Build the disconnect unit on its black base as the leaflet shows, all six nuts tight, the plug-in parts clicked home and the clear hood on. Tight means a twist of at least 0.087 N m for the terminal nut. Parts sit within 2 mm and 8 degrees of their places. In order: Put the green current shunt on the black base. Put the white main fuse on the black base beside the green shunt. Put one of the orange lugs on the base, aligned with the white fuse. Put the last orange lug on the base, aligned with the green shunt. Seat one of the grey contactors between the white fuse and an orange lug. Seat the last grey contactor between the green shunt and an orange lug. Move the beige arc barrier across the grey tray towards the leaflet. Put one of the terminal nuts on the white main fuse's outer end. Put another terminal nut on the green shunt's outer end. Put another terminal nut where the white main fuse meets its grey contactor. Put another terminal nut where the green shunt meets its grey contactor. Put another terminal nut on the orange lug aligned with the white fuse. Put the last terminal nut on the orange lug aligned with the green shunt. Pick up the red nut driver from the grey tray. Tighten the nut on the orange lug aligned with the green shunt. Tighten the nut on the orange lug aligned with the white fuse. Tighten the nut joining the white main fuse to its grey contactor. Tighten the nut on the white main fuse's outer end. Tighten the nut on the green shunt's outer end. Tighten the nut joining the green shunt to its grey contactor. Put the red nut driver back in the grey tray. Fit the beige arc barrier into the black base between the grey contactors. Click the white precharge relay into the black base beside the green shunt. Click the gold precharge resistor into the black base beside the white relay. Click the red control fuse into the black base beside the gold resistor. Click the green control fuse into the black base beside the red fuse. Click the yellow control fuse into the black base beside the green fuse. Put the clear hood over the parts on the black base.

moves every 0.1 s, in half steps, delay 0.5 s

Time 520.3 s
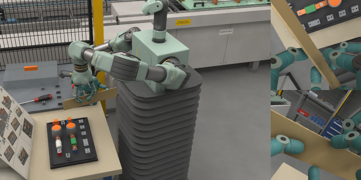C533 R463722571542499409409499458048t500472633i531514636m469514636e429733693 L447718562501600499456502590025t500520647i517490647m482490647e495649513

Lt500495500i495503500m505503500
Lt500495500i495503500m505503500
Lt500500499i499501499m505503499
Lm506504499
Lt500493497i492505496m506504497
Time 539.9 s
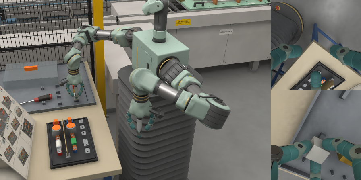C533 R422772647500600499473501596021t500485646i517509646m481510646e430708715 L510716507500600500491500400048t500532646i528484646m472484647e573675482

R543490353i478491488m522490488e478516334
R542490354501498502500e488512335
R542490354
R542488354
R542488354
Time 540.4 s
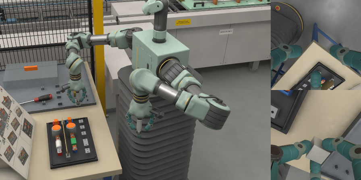C533 R429768619500600500473500596021t500485646i517509646m481510646e419711686 L510716507500600501491501400048t500532646i528484646m472484647e573675482

R543488356
R543490356e539494353
R543490356e551496353
R542492354498498501500
R541502357m523491488
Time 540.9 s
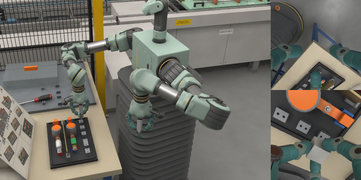C533 R437766590500600501472499596021t500485645i517509646m481510646e418712653 L510716506500600501491501400048t500532646i528484646m472484647e573675482

R539516368
R530536401e562504405
R519550439
R509544474
hold
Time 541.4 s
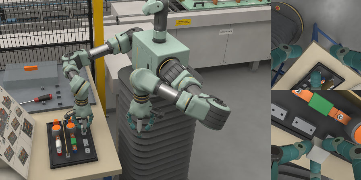C533 R445765561500600501472499596021t500485645i517509646m481510646e428710625 L510716507500600500491500400048t500532646i528484646m472484647e573675482

hold
Rt500512494i477492489
hold
R501498502
R501498502501500502500
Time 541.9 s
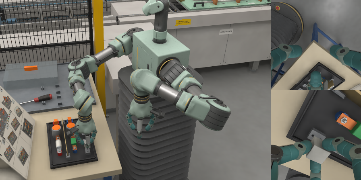C533 R450771544500600502471498596021t500485645i517509646m481510646e436712613 L510716506500600501491501400048t500532646i528484646m472484647e573675482

R501498502501502502500
R501500504502502503500
R501502504
R501506504i477491487m524491487
R501510502
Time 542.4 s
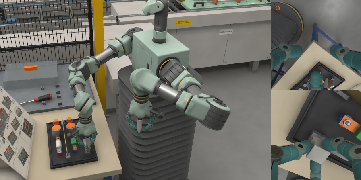C533 R450773544499600501471499596021t500485645i517510647m481510646e436713613 L510716507500600501491501400048t500532646i528484646m472484647e573675482

R501512502
R501512502
R501510504i477492488m523492488
R501514504
R499514503
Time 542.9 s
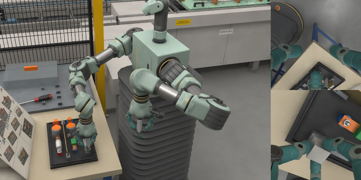C533 R450774544498600502472498596021t500485645i517510647m481511646e437713612 L510716507500600501491501400048t500532646i528484646m472484647e573675482

R499516503
R499518503
R501520504
R501520504
R501520504
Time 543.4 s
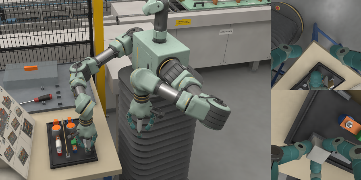C533 R450776544498600502472498596021t500485645i517510647m481511646e437714612 L510716507500600501491501400048t500532646i528484646m472484647e573675482

Rt500510495
R499498503t500512494i479488488m520488489
hold
hold
hold
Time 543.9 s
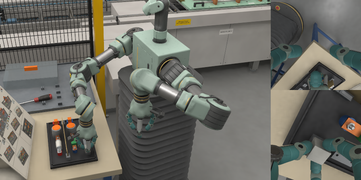C533 R450777544498600502472498596021t500486645i517510646m481511646e438715612 L510716507500600501491501400048t500532646i528484646m472484647e573675482

hold
hold
R502496503
hold
hold
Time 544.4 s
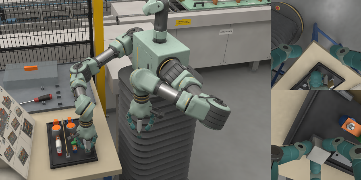C533 R450777544498600502472497596021t500486645i517510646m481510646e437714612 L510716506500600501491501400048t500532646i528484646m472484647e573675482

hold
Rt500509496i485492493m515493494
Rt500503499i495498499m505498499
Rt500499500i501500500m499500500
Rt500498500i502501500m498501500
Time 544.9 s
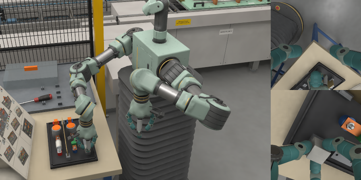C533 R450777544498600502472497596021t500485645i517509646m481510646e437714612 L510716507500600501491501400048t500532646i528484646m472484647e573675482

Rt500497499i502501499m497501499
Rt500495499i503502499m497502499
Rt500491501i505504500m495504500
Rt500492501i504503500m497503501
Rt500494501m499501501
hold
R501492504
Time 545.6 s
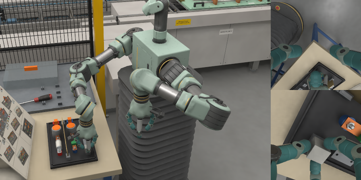C533 R450777544498600502472498596028t500481645i520511646m478512646e437714612 L510716507500600501491501400048t500532646i528484646m472484647e573675482

R500470507500502500500
R496448519500506500500
R487438552500518500500
R476446591500532500500
R469464619498542501500
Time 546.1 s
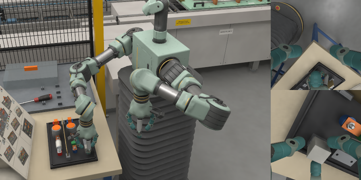C533 R450777544498600502472498596040t500473646i524514646m475514647e437714612 L510716507500600501491501400048t500532646i528484646m472484647e573675482

R466480636497548499500e437516622
R465492642499550498500e446526628
R465498642499550498500e456530631
R467502640500550500500e464526630
R467502640500550500500e473524632
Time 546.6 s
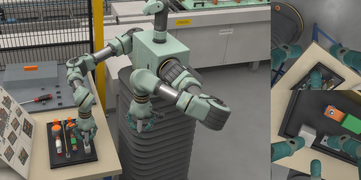C533 R448769552498600502482498598040t500473646i524514646m475514647e432710617 L510716506500600501491501400048t500532646i528484646m472484647e573675482

R467502640500550500500
R465502642500550500500
R465502642500550500500
R465502642500550500500
R467502640500550500500
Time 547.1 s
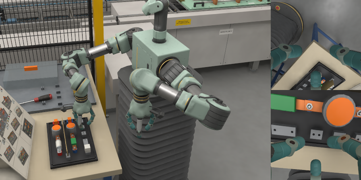C533 R440768581498600501519500598040t500473646i524514646m475514647e420715648 L510716507500600501491501400048t500532646i528484646m472484647e573675482

R467500640500550500500
R467500640500550500500e533506646
R465500642500550500500
R465502642500550500500
R465502642500552500500
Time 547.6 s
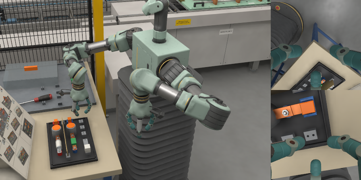C533 R433768606499600500548500588040t500473646i524514646m475514647e419717671 L510716507500600501491501400048t500532646i528484646m472484647e573675482

R465502642499550498500
R465502642499550498500
R467506640500550500500
R467510633500548500500
R473518614500542500500
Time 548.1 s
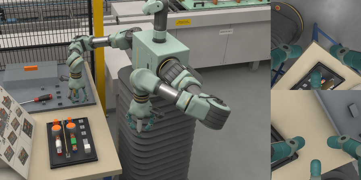C533 R426769636499600500577501564040t500473646i524514646m475514647e427717706 L510716507500600501491501400048t500532646i528484646m472484647e573675482

R478524589500532500500
R488520554500520500500
R495510528
hold
hold
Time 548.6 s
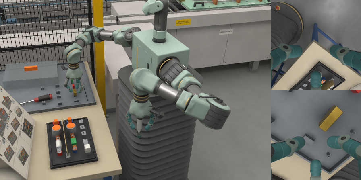C533 R419771662500600500594500535040t500473646i524514646m475514647e442712729 L510716507500600501491501400048t500532646i528484646m472484647e573675482

hold
R503500501
R503514498
R502530496503500501500
R502542496
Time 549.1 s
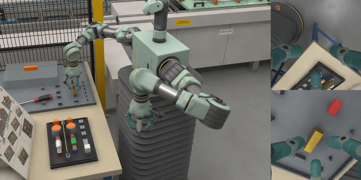C533 R417773669500600500596500526040t500473646i524514646m475514647e446710734 L510716507500600501491501400048t500532646i528484646m472484647e573675482

R502542499
R503530501500500500500
hold
hold
hold
hold
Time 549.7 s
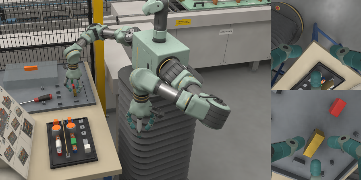C533 R417779669500600501596500526040t500473646i524514646m475514647e445713732 L510716507500600500491500400048t500532646i528484646m472484647e573675482

Rt500504500i496498500m504498500
hold
Ri496498500m504498500
Rt500504500i496498500m504498500
Ri496498500m504498500
Rt500504500i496498500m504498500
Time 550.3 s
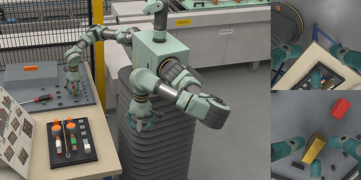C533 R417781669500600501596500526038t500473646i524514646m476514647e446713732 L510716507500600500491500400048t500532646i528484646m472484647e573675482

Rt500504500i496498500m504497500
Rt500504500i496497500m504497500
Rt500499500i496497500m505497500
Ri501500500m505497500
Rm506496499
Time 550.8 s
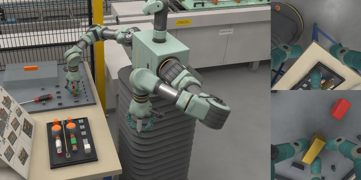C533 R417781669500600501596500526025t500479646i518511647m482511647e446713732 L510716507500600500491500400048t500532646i528484646m472484647e573675482

Rt500507498i493496497m506496497
Rt500513495i486491493m511493493
Rt500517493i481489490m515490490
R502494499i487490492
R504472495t500517493i491490494m509489493
R506448484t500515493i490490492m511490491
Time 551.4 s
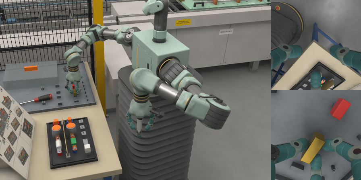C533 R417781669500600501596500526021t500478647i516510647m487508648e446713732 L510716507500600500491500400048t500532646i528484646m472484647e573675482

R515436454
R524440417
R532456387501500497500
R537470369
R538480363502500496500
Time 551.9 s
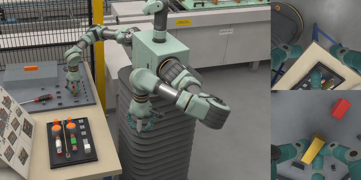C533 R417780668500600501596500526011t500481647i507508644m493508645e445713732 L510716507500600500491500400048t500532646i528484646m472484647e573675482

R540486362
R541488364501498497500
R541488364e443512358
R541488364e448498354
R538488363501500497500e454488353
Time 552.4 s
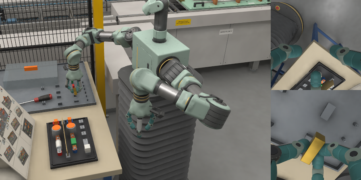C533 R422770651501600501596499526010t500481647i507508644m494508644e433717716 L510716507500600500491500400048t500532646i528484646m472484647e573675482

R538490363
R538490363501500497500e476488350
R541490364e486488353
R539488365e496486354
R539490365499500498500
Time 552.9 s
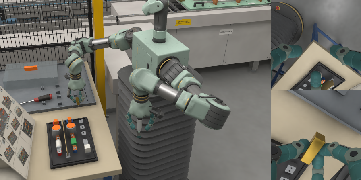C533 R430768623502600502596497527010t500481647i507508644m494508644e422720689 L510716507500600500491500400048t500532646i528484646m472484647e573675482

R539490365
R539490365501498497500
R539494365e530478362
R540504370
R535518380499500498500
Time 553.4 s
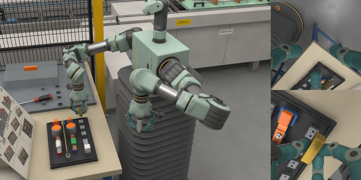C533 R437767596504600502596496527010t500481647i507508644m494508644e419717660 L510716507500600501491501400048t500532646i528484646m472484647e573675482

R527536412
R518548447
R507540478
R504524495
hold
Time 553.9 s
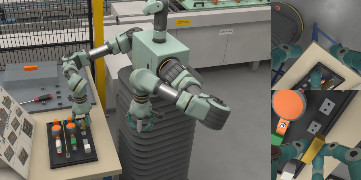C533 R445767569505600504596494528010t500481647i507508644m494508644e425715633 L510716506500600501491501400048t500532646i528484646m472484647e573675482

hold
hold
hold
R501498502499500503500
R501496504498500508500
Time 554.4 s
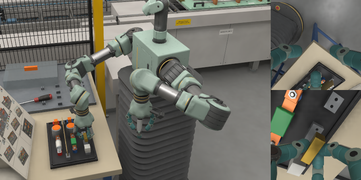C533 R447774560506600503596493528010t500481647i507508644m494508644e429718627 L510716507500600501491501400048t500532646i528484646m472484647e573674482

R501496504496500512500e496486498
R502496503496502515500
R502496503496502515500e495478496
R502496503496502515500
R502498503497500514500e497480495
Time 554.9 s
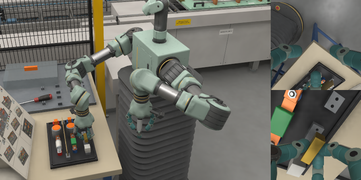C533 R447774559506600503596494528010t500481647i507508644m494508644e429719627 L510716506500600501491501400048t500532646i528484646m472484647e573675482

R501506504
R501510504e499492496
R499512503
R501512502
R501512502
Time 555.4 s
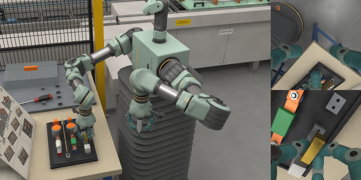C533 R447774560496600500596504527010t500481647i507508644m494508644e428715626 L510716507500600501491501400048t500532646i528484646m472484647e573675482

R502512503
R502512503
R502516503
R502516503
R502518503
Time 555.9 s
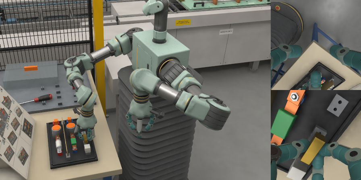C533 R447776560493600500596507527010t500481647i507508644m494508644e428715626 L510716507500600501491501400048t500532646i528484646m472484647e573675482

R501520504
R501522504
R499520503
hold
R501498502500500500500
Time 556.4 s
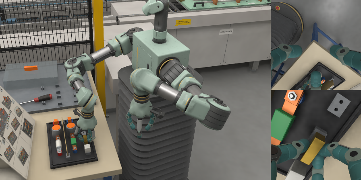C533 R447778560493600500596507527010t500481646i506508643m494508643e428716626 L510716507500600501491501400048t500532646i528484646m472484647e573675482

hold
hold
hold
hold
hold
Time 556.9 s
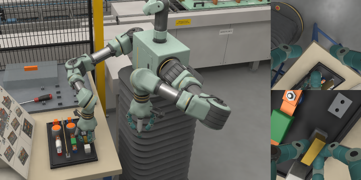C533 R447780560492600500596508527010t500482646i506508643m494508643e429717626 L510716507500600500491500400048t500532646i528484646m472484647e573675482

R502498503
R502496503
R502494503501500497500
R501494504503500498500
hold
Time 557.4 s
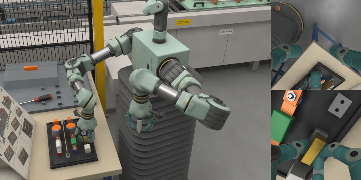C533 R447779560492600500596508527010t500482646i506508643m494508643e429716626 L510716507500600501491501400048t500532646i528484646m472484647e573675482

R499494506506500498500
R499494506506500498500
R499500506
R499504506
R499508506
R499514506
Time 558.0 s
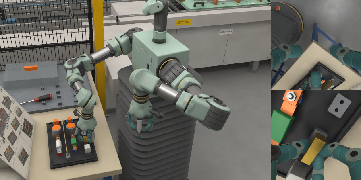C533 R447779560493600501596506527010t500481646i506508643m494508643e429716626 L510716506500600501491501400048t500532646i528484646m472484647e573675482

R499518506
R499520506
R499516506
R499510506
R501498504
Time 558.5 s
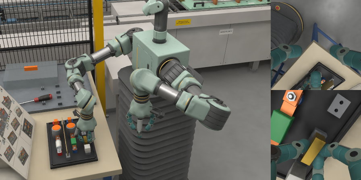C533 R447779560494600503596505527010t500481646i506508643m494508643e429716625 L510716507500600501491501400048t500532646i528484646m472484647e573675482

hold
hold
R501500504
hold
hold
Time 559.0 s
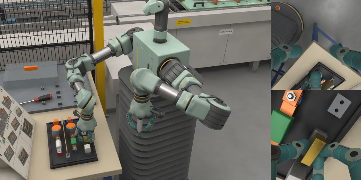C533 R447780560493600503596506527010t500482646i506508643m494508643e429716625 L510716507500600501491501400048t500532646i528484646m472484647e573675482

R499500506501502497500
R497500507502502496500
R497502507
R497508507502502496500
R500512507
